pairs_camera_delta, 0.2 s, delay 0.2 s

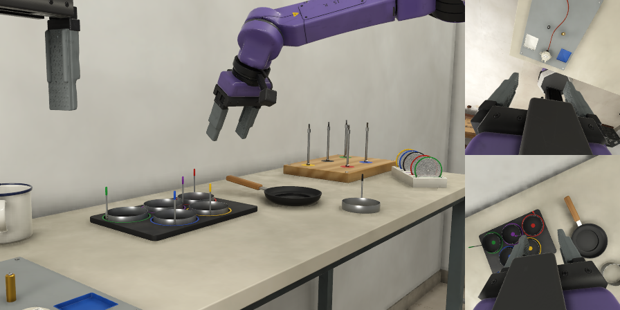R -9 -47 1041, -31 80 52, 80 -7 59, 60. L -188 -49 456, 0 99 13, 50 -11 86, 94. Camera 250, 1 -99 -14

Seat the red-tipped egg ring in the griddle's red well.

R: position x=+16 y=-13 z=-13 rotation rx=-1.4 ry=+0.1 rz=-0.9 | L: position x=+0 y=+0 z=+0 rotation rx=+0.0 ry=+0.0 rz=+0.1
